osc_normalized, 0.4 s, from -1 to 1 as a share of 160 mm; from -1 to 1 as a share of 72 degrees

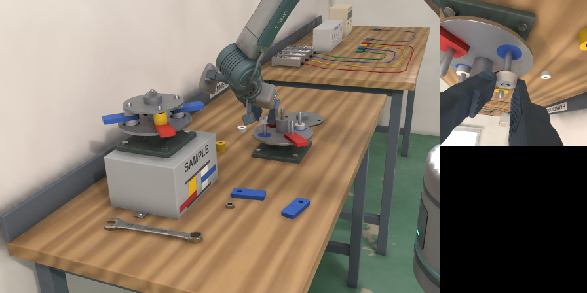R 578 -147 112, 7 -73 -68, 99 -3 12, 23. Camera 174 982 530, 39 -84 -39, -91 -40 -4

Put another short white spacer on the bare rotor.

[0.002, -0.003, -0.058, 0.000, 0.000, 0.000, 0.71]
